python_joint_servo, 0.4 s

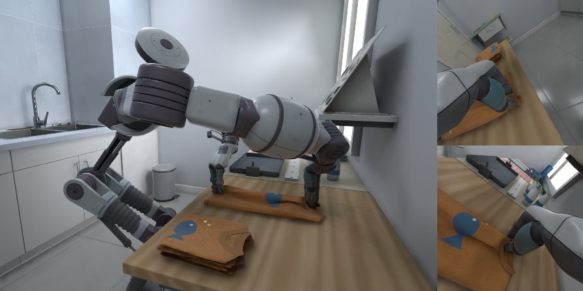R joints -41 113 63 92 131 -54 -67, 735 -389 27, 2 2 -100, 28 96 2, 0, tips 22 47 154, 29 67 155, 6 61 153. L joints 122 9 -96 115 84 -48 0, 428 -289 26, -1 -1 -100, 28 96 -1, 1, tips 21 -42 154, 30 -64 155, 6 -63 154. Torso joints 288. Base. Camera 430 -1160 358, 0 98 -19, 100 1 1
right.servo_j([-0.717, 1.968, 1.101, 1.597, 2.281, -0.946, -1.174])
right.gripper.move(0.000)
right.move_thumb(0.022, 0.047, 0.154)
right.move_index(0.029, 0.067, 0.155)
right.move_middle(0.006, 0.061, 0.153)
left.servo_j([2.125, 0.155, -1.683, 2.007, 1.459, -0.832, 0.002])
left.gripper.move(0.001)
left.move_thumb(0.021, -0.042, 0.154)
left.move_index(0.030, -0.064, 0.155)
left.move_middle(0.006, -0.063, 0.154)
torso.move(0.288)
base.move(0.000, 0.000, 0.000)

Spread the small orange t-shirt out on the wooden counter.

right.servo_j([-0.726, 1.972, 1.099, 1.591, 2.285, -0.939, -1.183])
right.move_thumb(0.026, 0.084, 0.137)
right.move_index(0.029, 0.042, 0.144)
right.move_middle(0.007, 0.051, 0.148)
left.servo_j([2.117, 0.155, -1.688, 2.003, 1.452, -0.829, -0.001])
left.gripper.move(0.000)
left.move_thumb(0.026, -0.081, 0.138)
left.move_index(0.028, -0.038, 0.143)
left.move_middle(0.007, -0.053, 0.148)
